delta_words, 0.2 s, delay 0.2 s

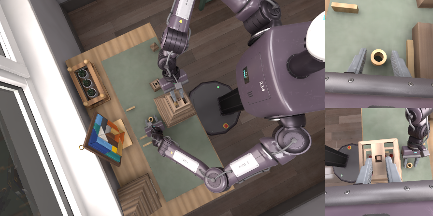R 69 806 146, 25 82 -52, -90 0 -44, 25. L -74 1142 61, -29 74 60, 90 -1 44, 48. Base. Camera 1191, 0 99 12, 100 0 0

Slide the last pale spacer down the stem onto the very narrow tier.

R down 51 tipaway 0 close 25 L left 1 down 9 near 1 tipaway 0 close 40 B500500500
